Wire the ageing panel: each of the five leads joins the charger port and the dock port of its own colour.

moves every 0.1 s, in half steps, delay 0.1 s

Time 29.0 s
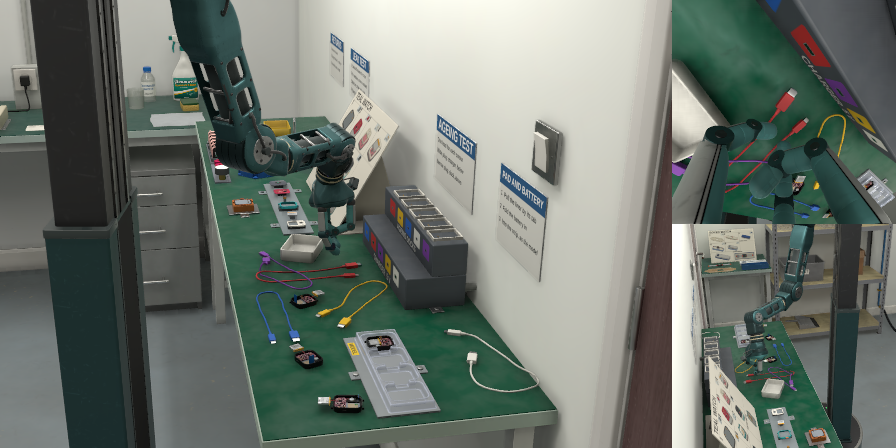C520 R499679692518597484543478412021t500482647i482489599m485509652e456607635

R501504502500492497500
R503510503502482496500
R504514505500476494500
R505516506502472493500
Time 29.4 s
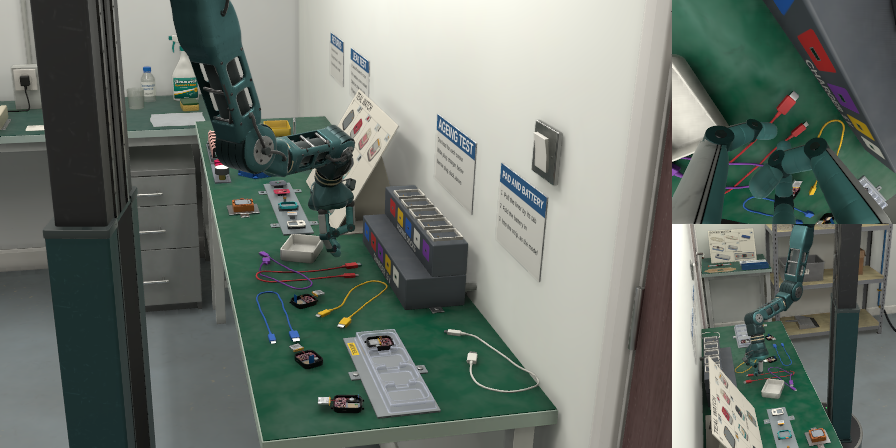C520 R499681693521597487549478416021t500482647i482489599m485509652e456607635

R507518508502470493500
R507518505502470493500
R505514506500474494500
R503512503500482494500
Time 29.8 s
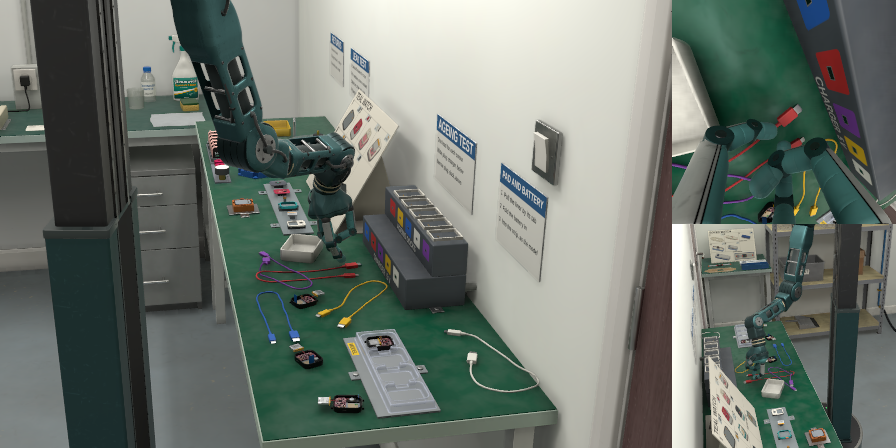C520 R501684694529596493565475428021t500482647i482489599m485509652e457607636

R504516502500490497500
R502520499
R503518500
R502516499
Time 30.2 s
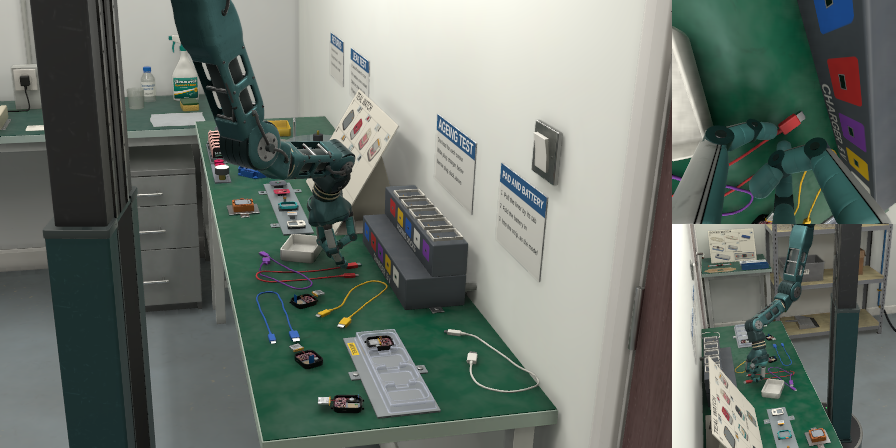C520 R502688695530595495569474433021t500482647i482489599m485509652e458606637

R500512500
R500508500
Rm499501501
R500508500
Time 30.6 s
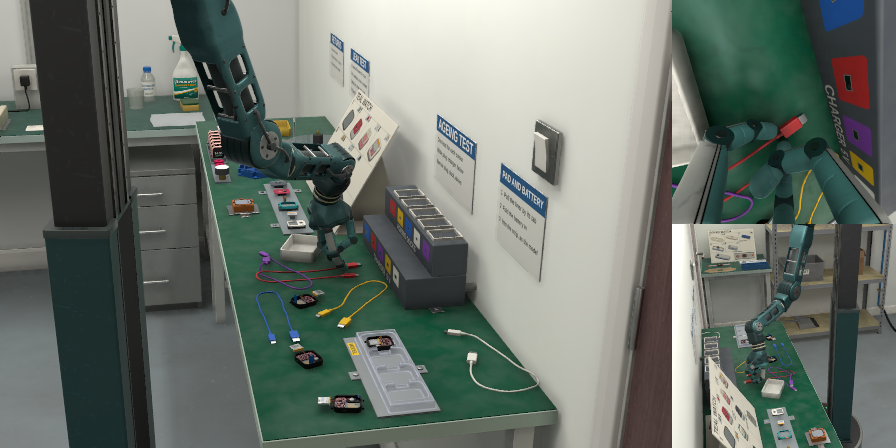C520 R502689695531595495569474433021t500482647i482489599m485508652e458606638

R498508501m497501502
Rm497502503
Rt500511499m498501502
Rt500513499m514492493
Rt500511500m515491492
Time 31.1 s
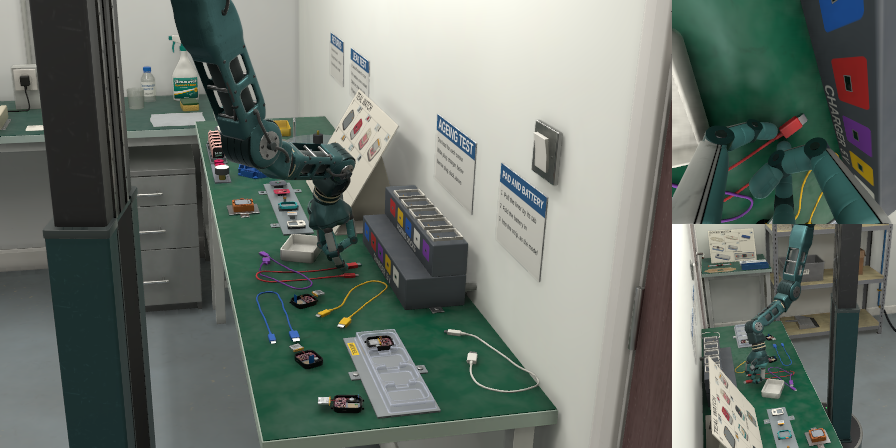C520 R502689695531595495569474433020t500484647i482489599m485509652e458606638

Rt500504501
Rt500503499m509495495
Rt500506495m509495494
Rt500505495m510494494
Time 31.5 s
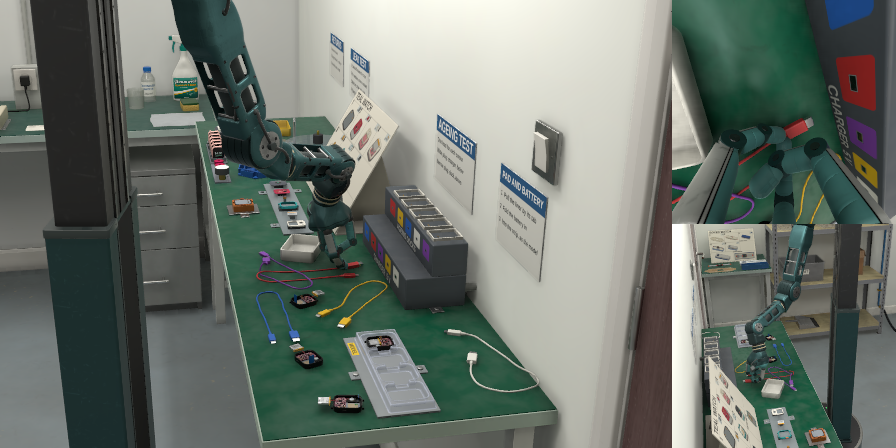C520 R502690695530595495569474433007t500493647i482489599m493504648e458606638

Rm511494493
Rt500506495m512493493
Rt500508494
hold
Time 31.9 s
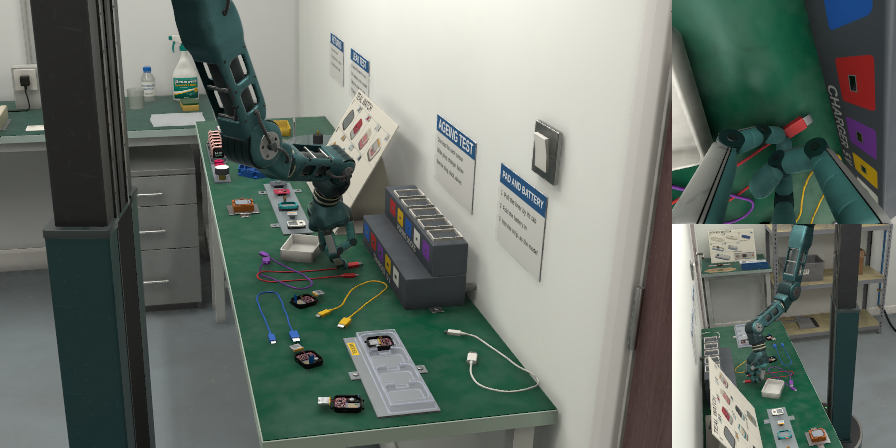C520 R502690695530595495569474433007t500492646i482489599m494504648e458606638

hold
hold
R500496500
R500490500
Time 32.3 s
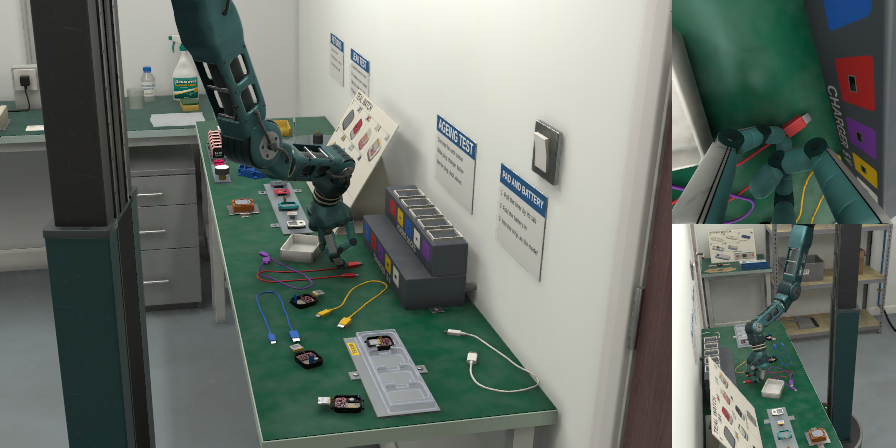C520 R502690695530595495569474433007t500492646i482489599m494503648e458606638

R502482499t500503500
R500476497t500507498m511493493
R500470500t500511495m512493492
R500466500t500514492
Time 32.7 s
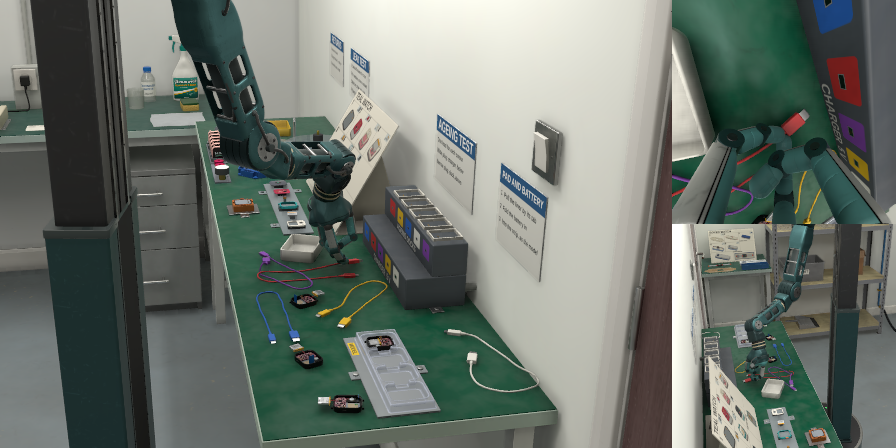C520 R502687695530595495569474433007t500492647i482489599m495503648e457607636

R500466500
R500472500t500513492
R500484500
R500494500
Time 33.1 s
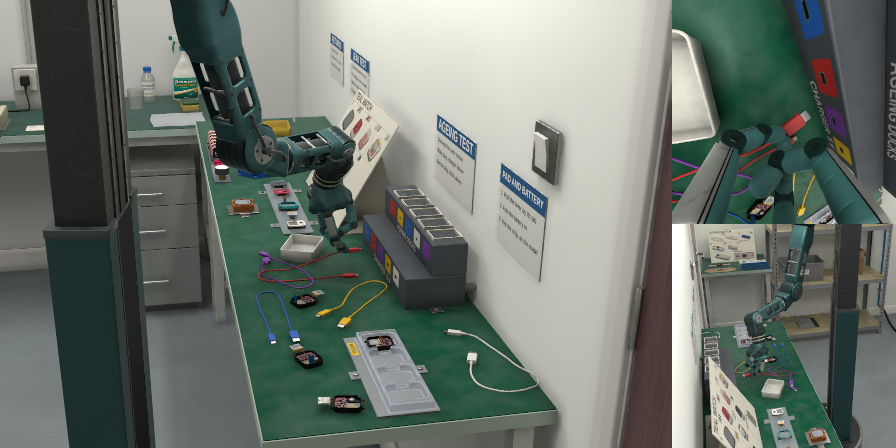C520 R502680695530595495569474433006t500492648i482489599m495503649e456607635

hold
hold
hold
hold
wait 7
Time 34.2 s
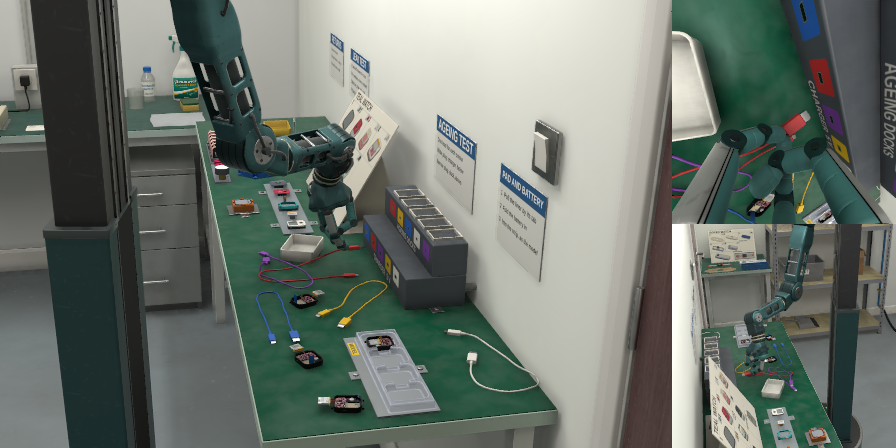C520 R502679695530595495569474433006t500493648i482489599m495503649e456607635

hold
hold
hold
hold
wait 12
